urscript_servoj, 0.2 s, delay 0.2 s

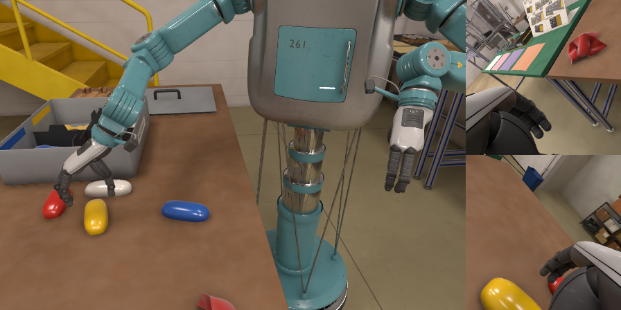R joints 52 43 -60 72 25 -71 82, 569 -411 70, 0 0 -100, 67 -74 0, 75, tips 15 2 124, 21 92 126, 4 92 126. L joints 39 52 -52 130 28 -85 62, 425 213 172, 0 0 -100, -100 0 0, 34, tips 15 -22 124, 21 -71 125, 4 -71 125. Torso joints 397. Base. Camera 1025 112 510, -82 -31 -48, -35 94 0
servoj([0.9014, 0.7508, -1.0537, 1.2542, 0.4376, -1.2318, 1.4226]) # right
rq_move(56) # right
set_thumb([0.015, 0.002, 0.124]) # right
set_index([0.021, 0.092, 0.126]) # right
set_middle([0.004, 0.092, 0.126]) # right
servoj([0.6890, 0.9069, -0.9065, 2.2687, 0.4895, -1.4813, 1.0771]) # left
rq_move(164) # left
set_thumb([0.015, -0.022, 0.124]) # left
set_index([0.021, -0.071, 0.125]) # left
set_middle([0.004, -0.071, 0.125]) # left
set_torso([0.397])
set_base([0.000, 0.000, 0.0000])

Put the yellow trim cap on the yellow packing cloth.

servoj([0.8678, 0.6993, -1.0624, 1.1573, 0.3991, -1.1490, 1.4321]) # right
set_middle([0.004, -0.072, 0.125]) # left
set_base([0.000, 0.000, -0.0001])
